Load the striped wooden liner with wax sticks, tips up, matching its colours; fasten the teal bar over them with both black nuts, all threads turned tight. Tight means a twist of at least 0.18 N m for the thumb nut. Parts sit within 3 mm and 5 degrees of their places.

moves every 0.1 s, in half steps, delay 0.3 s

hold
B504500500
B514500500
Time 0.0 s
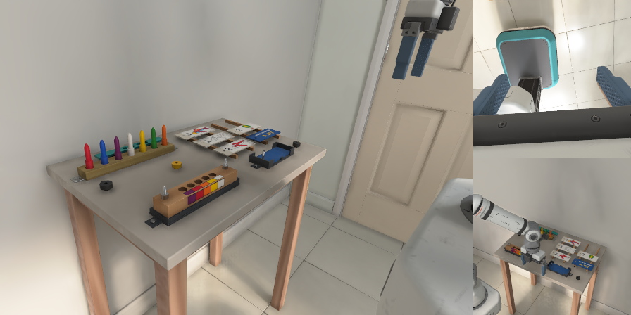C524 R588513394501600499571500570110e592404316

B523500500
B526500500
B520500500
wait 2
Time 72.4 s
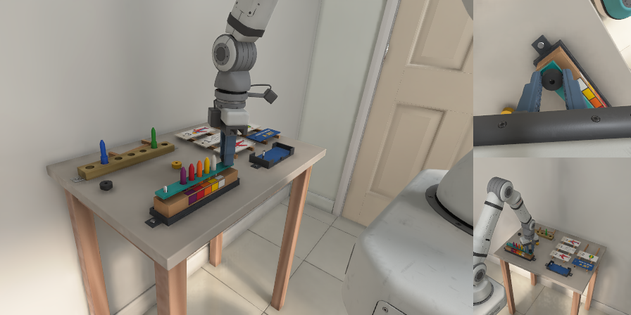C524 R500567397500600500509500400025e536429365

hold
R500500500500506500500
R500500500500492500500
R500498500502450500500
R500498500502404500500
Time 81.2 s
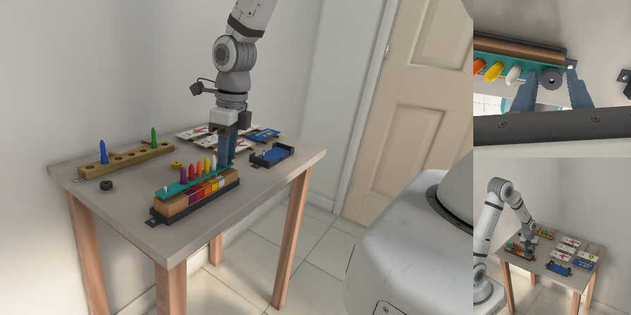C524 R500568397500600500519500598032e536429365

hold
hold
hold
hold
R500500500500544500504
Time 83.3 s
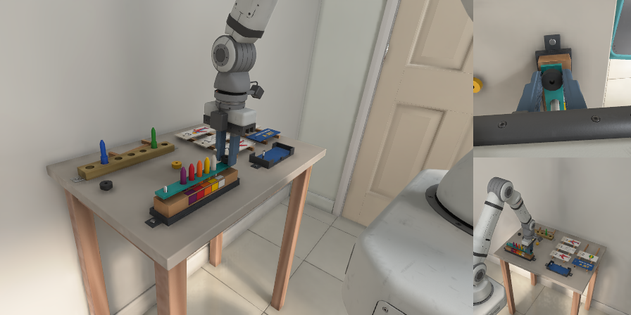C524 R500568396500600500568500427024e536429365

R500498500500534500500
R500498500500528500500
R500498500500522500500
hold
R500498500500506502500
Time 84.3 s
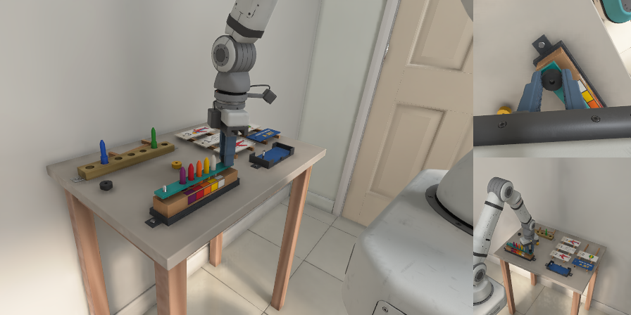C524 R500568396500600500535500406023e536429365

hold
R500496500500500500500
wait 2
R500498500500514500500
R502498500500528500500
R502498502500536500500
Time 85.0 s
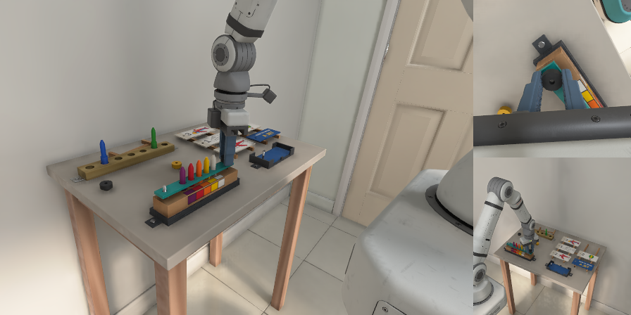C524 R500567397500600500535500406023e536429365

R502498502500534500500
R500500500500494500500
hold
R500498500500486500500
R502498498
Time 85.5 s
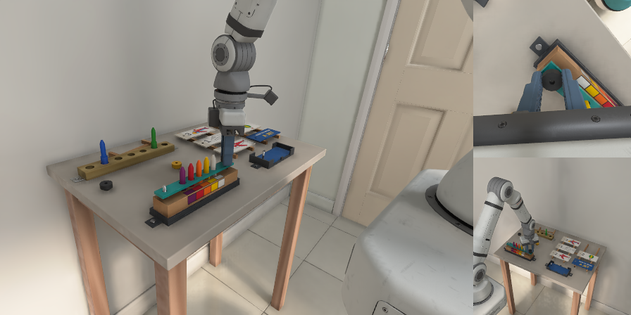C524 R500567397500600500515500401023e536429365

hold
hold
hold
hold
R502498500500498500512
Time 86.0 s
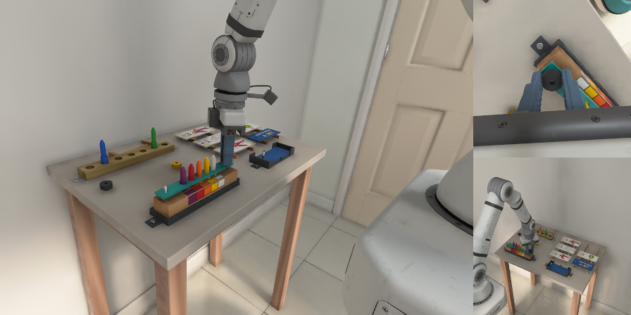C524 R500568397500600500523500403023e536429365

hold
hold
hold
R500494500
R500480498
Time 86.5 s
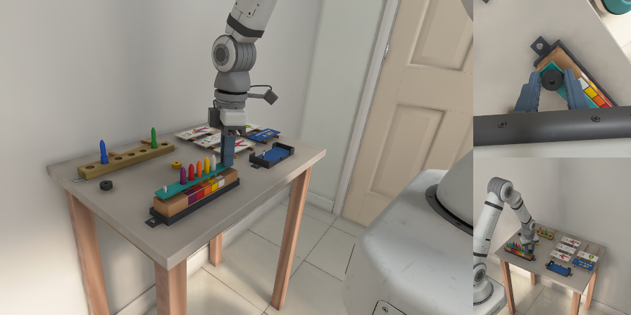C524 R500567397500600500524500403035e536429365

R493460497500492500500
R483442495500476500500
R466446492500452500500
R449470487500426500500
R436496485500408500500
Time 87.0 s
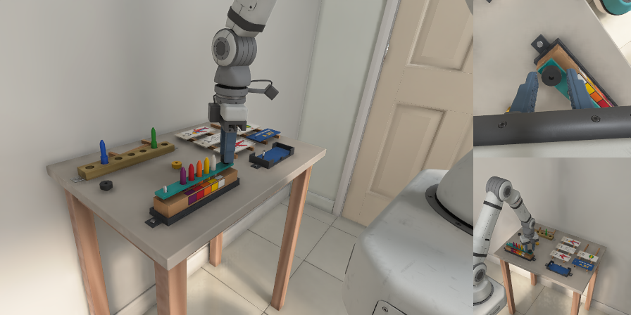C524 R499562396500600500528500404035e539425361

R430508484500400500500
R430508484502400500500
R430508482502400500500
R430508482500398500500
R432510484500398500500
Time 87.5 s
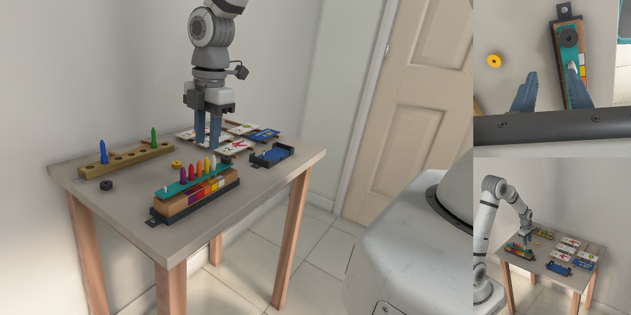C524 R485558393500600500584500445035e532428358

R432510484500400500500
R430508482500400502500
R432508482500400500500
R432508484500398500500
R432510484500398500500
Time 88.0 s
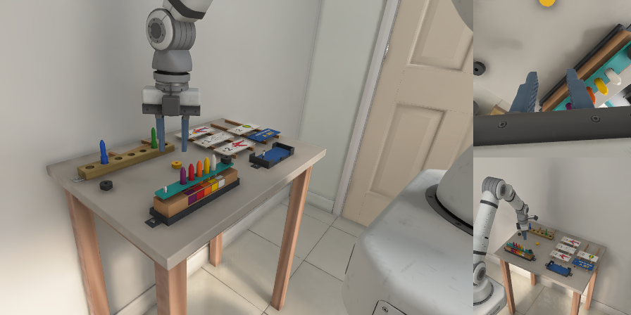C524 R467560389501600500595500530035e522435357

R432510484500400502500
R432514484500400502500
R432518484500402502500
R438532485502408500500
R445550485502420500500
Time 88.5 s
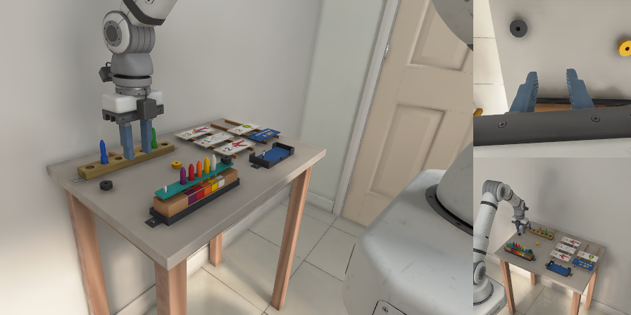C524 R450562385500600500537500593035e513444355

R461556489500440502500
R479548496500468502500
R494528499500488502500
hold
hold
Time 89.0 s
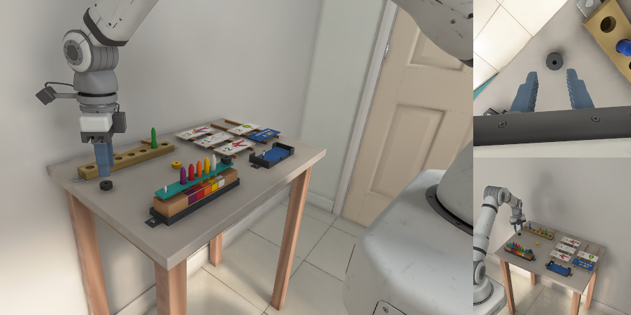C524 R436574381500600500470500595035e504457354

hold
R501510504
R499522506
R499528506
R498524502500500500485
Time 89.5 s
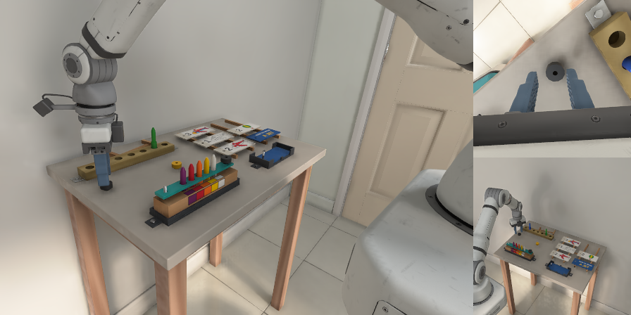C524 R436576382500600500468500595035e503458355

R500514500
R500506500
hold
hold
hold
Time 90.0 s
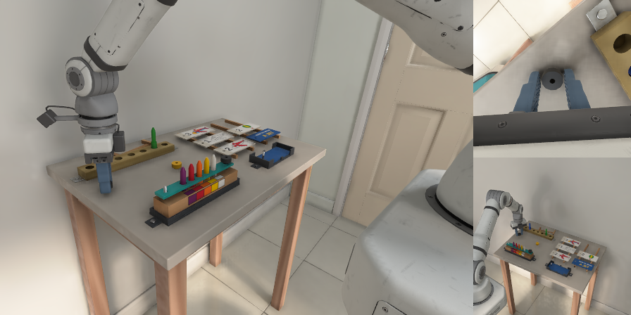C524 R436581382500600500469500595025e501462356

R500496500
R500484500500494500500
R502466500502486500500
R509440494502464500500
R520422486500440500500
R537424479500416500500
R552444472500402498500
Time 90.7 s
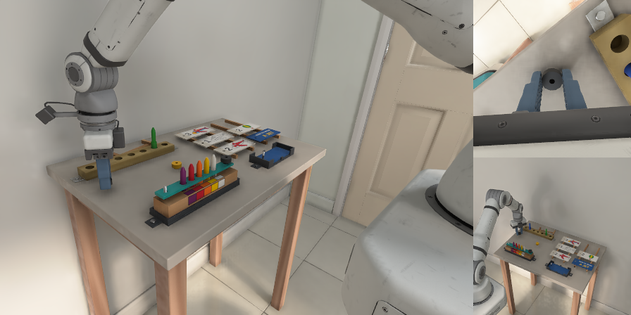C524 R436576383500600500462500593024e503457355

R561466465502396498500
R564478462502394500500
R566482462500394500500
R567484464500394498500
R567484464500392498500
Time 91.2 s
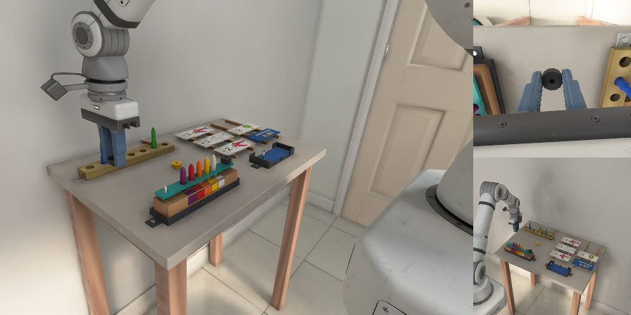C524 R447562376500600501408500539024e513441349

R566486462500392500500
R565486464500398500500
R557486467502408500500
R542490476502430500500
R529492483500452500500
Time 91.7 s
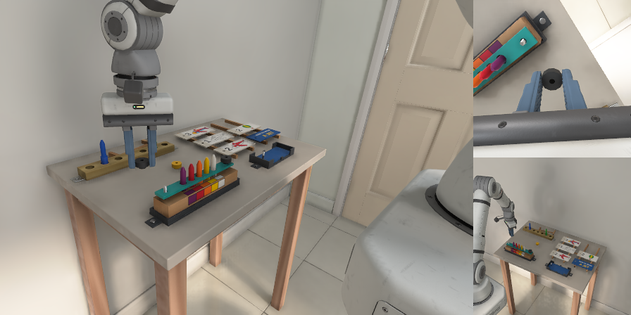C524 R464558366500600500414500449024e523429344

R515498493500476498500
hold
R500500500
hold
hold
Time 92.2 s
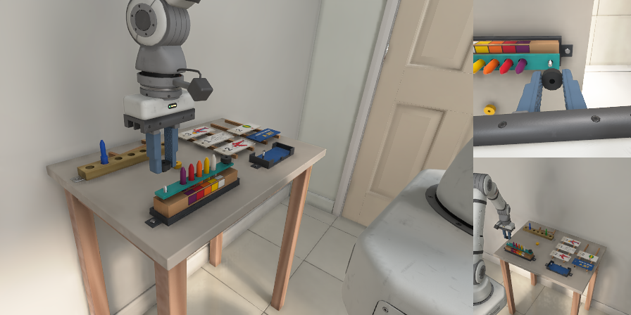C524 R473556362500600500446501416024e527425342

R500512502
R501526504
R501540504
R502542502498500502500
R500536502
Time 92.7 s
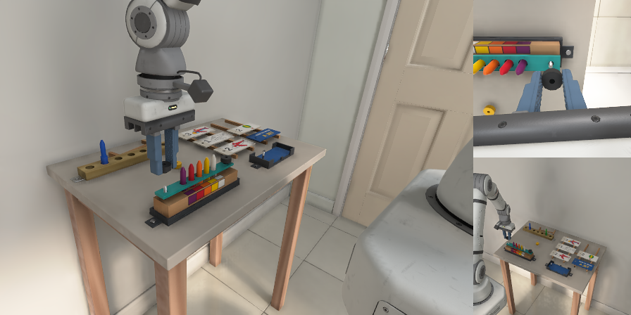C524 R473559362500600500446501416024e526427343

R500526502500508500500
R500514500500550500500
R502504500500596500500
R502500500498622500500
R502502500498628500500
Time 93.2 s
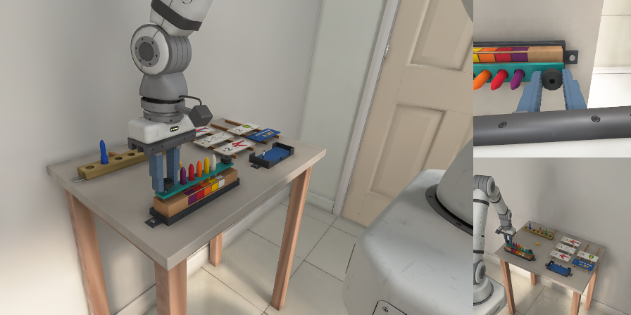C524 R473566362500600500429500430024e522431345

R502502500498628500500
R502500500498628500500
R502502500498628500500
R502502500498628500500
R502502500498628500500
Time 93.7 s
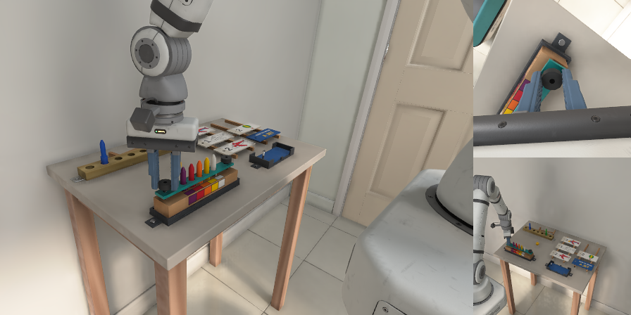C524 R473567363500600500402500522024e522431345

R502502500498630498500
R502502498498630498500
R502502498498628498500
R502502498498628500500
R502502498498628500500
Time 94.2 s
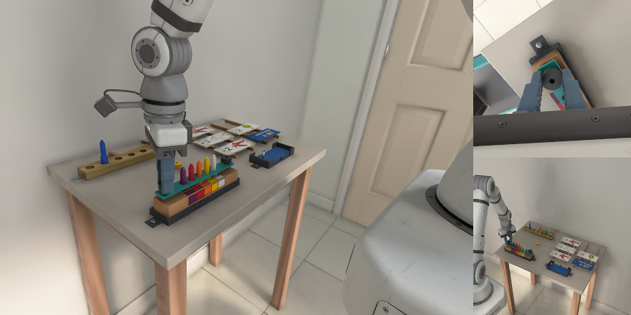C524 R473567362500600500478500597024e522431345

R502502498498628500500
R502502498496628501500
R502502498496628501500
R502502498498624500500
R502502498498596500500
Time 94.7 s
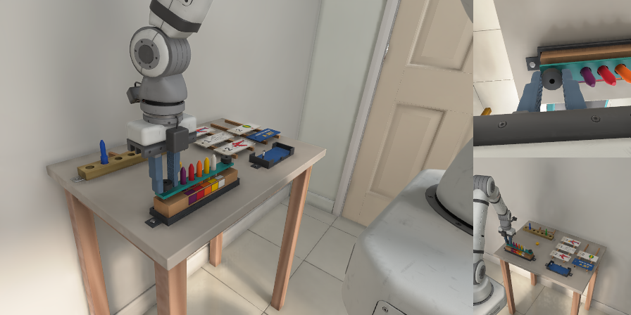C524 R473567362500600501578500563024e522431344

R502502498498564500500
R502502500500546500500
R502502500500544500500
R502502500500542500500
R502502500498548500500
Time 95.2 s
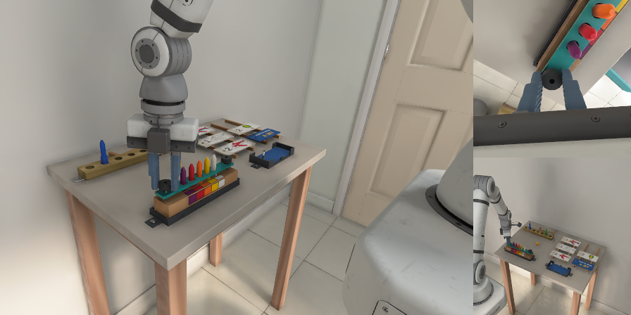C524 R473567362500600500600500492024e522431344

R500502500498576500500
R500502500498606498500
R500502500500622498500
R502502500500628500500
R502502500498628500500
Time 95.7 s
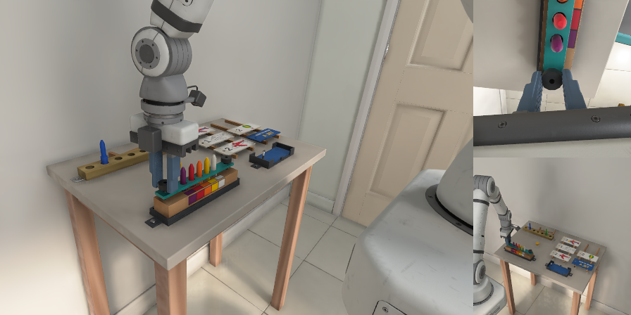C524 R473567362500600500578500438024e521431345

R502502500498620500500
R502502500498578500500
R502500500500534500500
hold
hold
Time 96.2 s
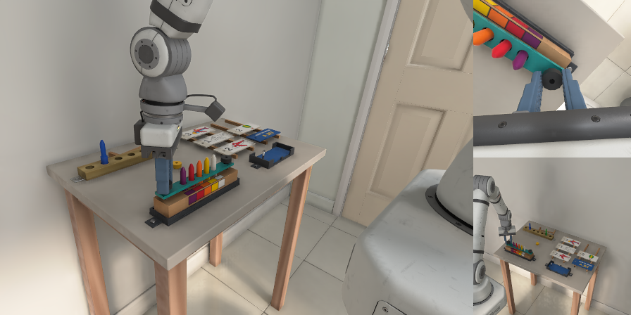C524 R473567362500600500491500400024e521431345

hold
R502500500500498498511
hold
hold
hold
R500500500500474500500
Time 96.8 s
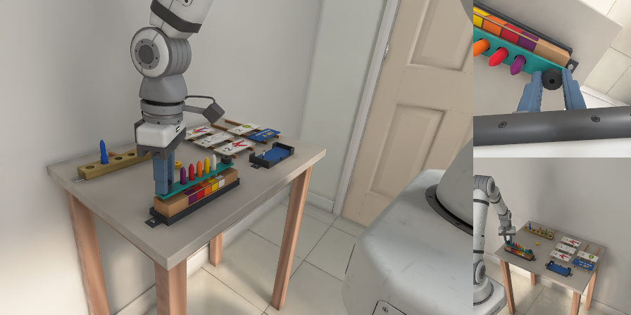C524 R473567362500600500488500401031e521431345

R500500500500428500500
R500500500500390500500
R500500500500376502500
R500500500502374502500
R500498500502374500500
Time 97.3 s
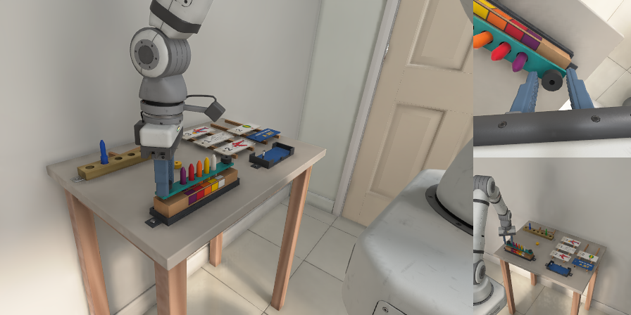C524 R473567362500600500520500402035e521431345

R500498500502374500500
R500500500500374500500
R500500500500374500500
R500500500502374500500
R500498500502372500500
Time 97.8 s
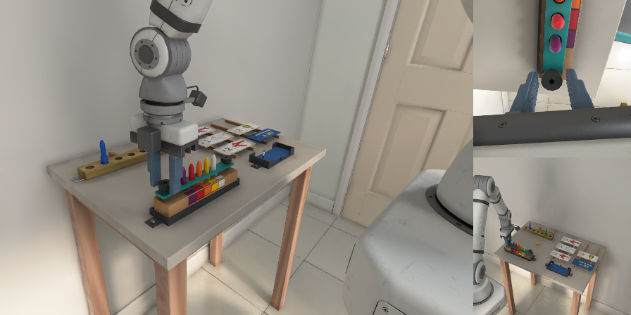C524 R473567362500600500596500473035e521431345

R500498500502372500500
R500498500500374500500
R500500500500374500500
R500500500502374500500
R500500500502374500500
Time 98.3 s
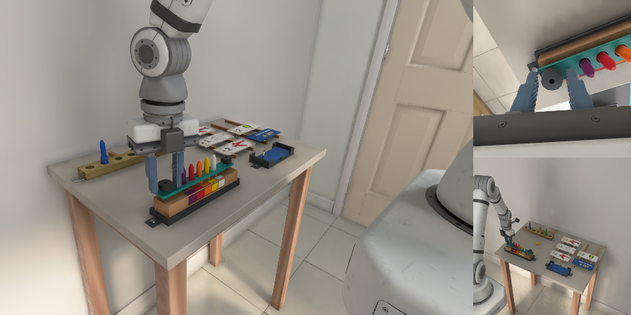C524 R473567362500600500567500574035e522431345

R502500500502374500500
R500500500500374500500
R500500500500374500500
R500498500502374500500
R502498500502374502500
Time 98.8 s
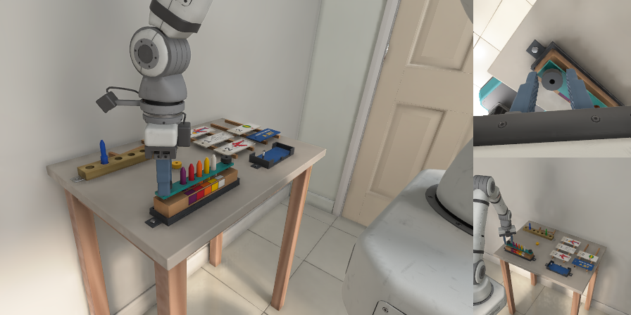C524 R473567362500600500465500594035e521431345

R500498500502374502500
R500500500500374500500
R500500500502374500500
R500500500502374500500
R500500500502374500500
